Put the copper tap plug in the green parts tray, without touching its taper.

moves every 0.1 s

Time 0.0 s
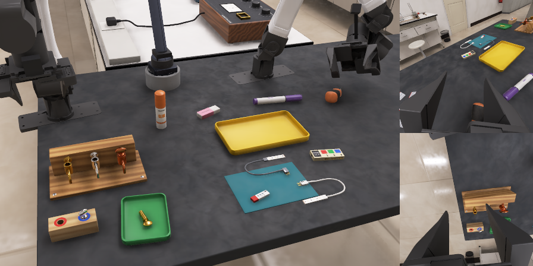C535 R425598416500600502591499542075 L592607475469534411415532542075

R500500500500500500493
R507500499498501500500
R519501496495502501488
R535502493491503501500
R548505491487505500487
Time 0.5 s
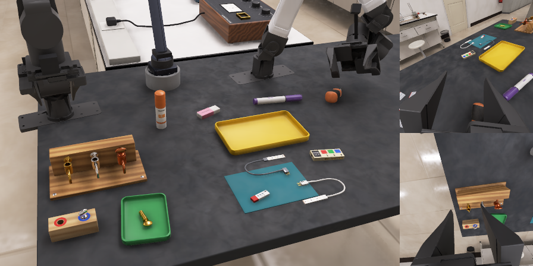C535 R434599415500600494592502539046 L592607475469534411415532542075

R556508488485506499500
R558513486485507497496
R554521486486507495500
R545530485488506494500
R530532489491505495500
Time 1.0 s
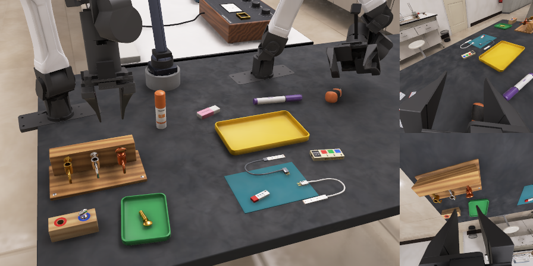C535 R459607409507596471596501529039 L592607475469534411415532542075

R516527492494503497500
R506518496497502499500
R502510498
R501506499499501500500
hold
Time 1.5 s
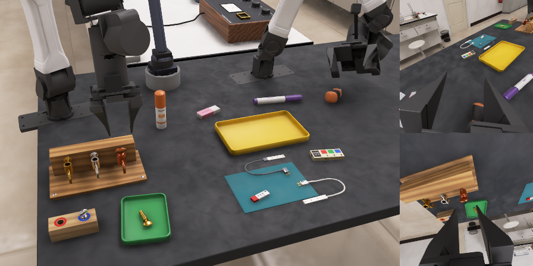C535 R462613407509594467596500526039 L592607475469534411415532542075

R500504500
R499507498499499501500
R499515496499497501500
R499521495499497502500
R500523495499497502494
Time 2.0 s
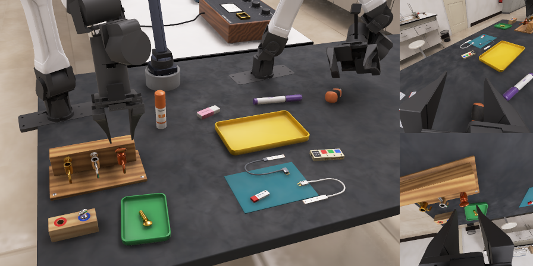C535 R462618406509594467596501529037 L592607475469534411415532542075

R500521495500498501500
R498517497
R497512498
hold
hold
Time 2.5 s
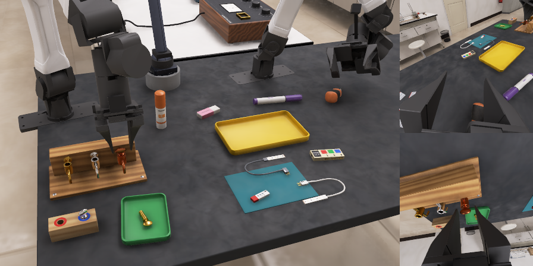C535 R462622405510594467595501530033 L592607475469534411415532542075

R499505499500500501497
R499505498500500501496
R498504496
R498504497500499500497
R499503497500500500500
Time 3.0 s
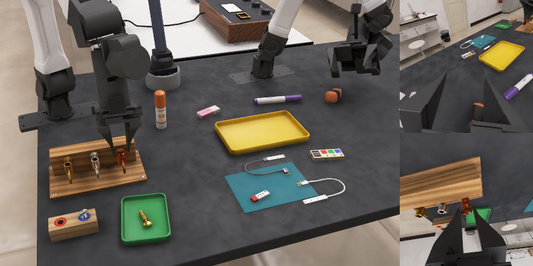C535 R461622405509594467595502531026 L592607475469534411415532542075

R500503498500500500497
hold
R500503498500500500497
hold
R500501498
R500495499
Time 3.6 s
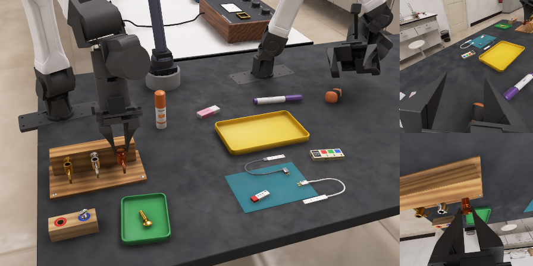C535 R461622405509594467595502531021 L592607475469534411415532542075

R499489499
R499481498
R500477498
R500476499
R499477499
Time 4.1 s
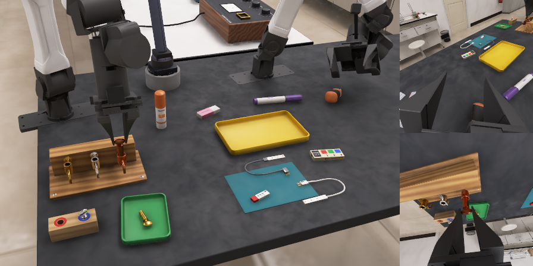C535 R461616405508594468595502531021 L592607475469534411415532542075

R500476495
R503477490500500499500
R505483480501500500500
R506493471503499501500
R509503462504499501500
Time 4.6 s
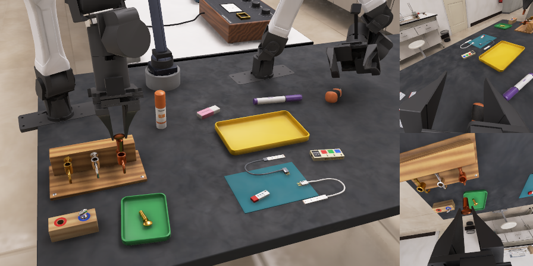C535 R464609396508595469595502531021 L592607475469534411415532542075

R511510457505499501500
R513518455505499501500
R512525458505499501500
R510530464505499502500
R508530471504499501500
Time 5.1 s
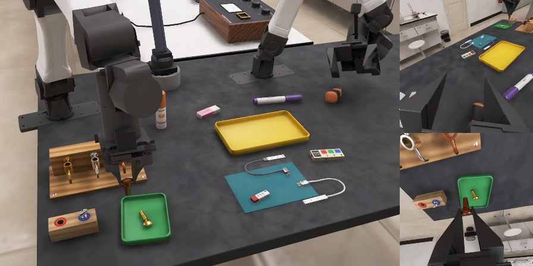C535 R470619377506597475595503532021 L592607475469534411415532542075

R506525480503500500500
R505518486502500500500
hold
R504504493
hold
hold
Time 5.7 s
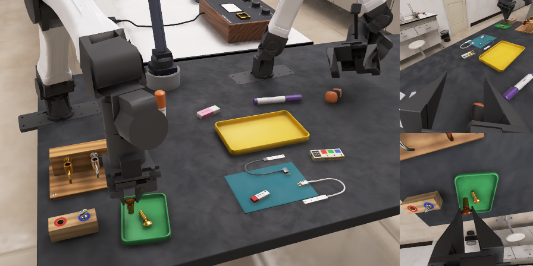C535 R471625373504598478595503532021 L592607475469534411415532542075

R502507496
R503512496499500498500
R503517495
R502518496
R502515493
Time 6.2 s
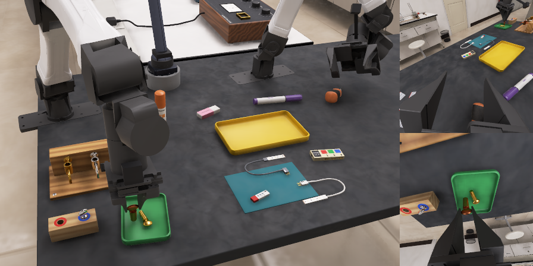C535 R472628372506597476595502532021 L592607475469534411415532542075

R502512490
R503509487501500499496
R503510489501500500509
R502512491
R501512492
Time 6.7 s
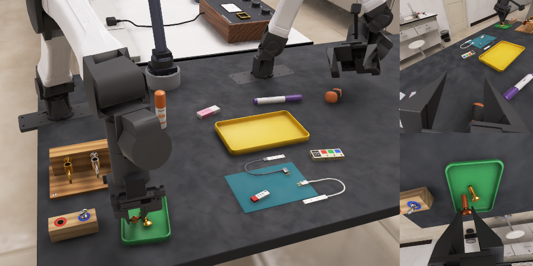C535 R473631367506597476595502531021 L592607475469534411415532542075

R500511495
hold
hold
hold
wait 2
R499504498501499500510
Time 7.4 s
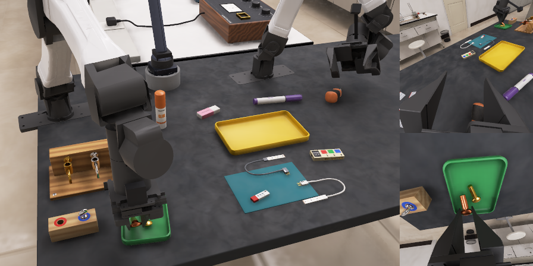C535 R474633366506597476595502531021 L592607475469534411415532542075

R499504498501499500506
hold
hold
R499498499
R498489501
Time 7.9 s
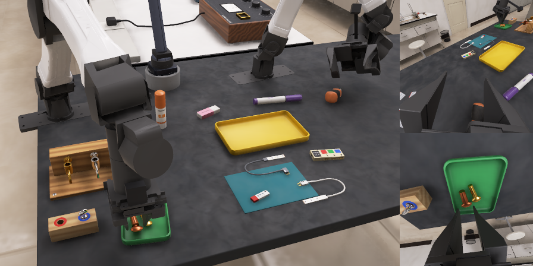C535 R473632366506597476595502532027 L592607475469534411415532542075

R497478503
R495465506499500499500
R492453509496500498529
R489444513495500497500
R487447516495500497533
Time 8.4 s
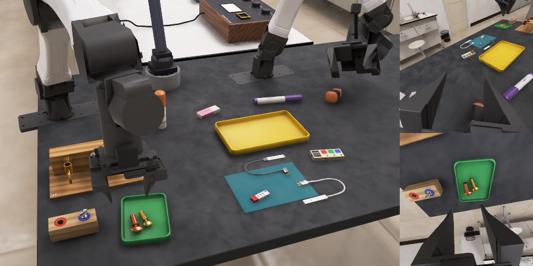C535 R471615370507596474595502531067 L592607475469534411415532542075

R488458517496500498500
R490473514
hold
R494496506
hold
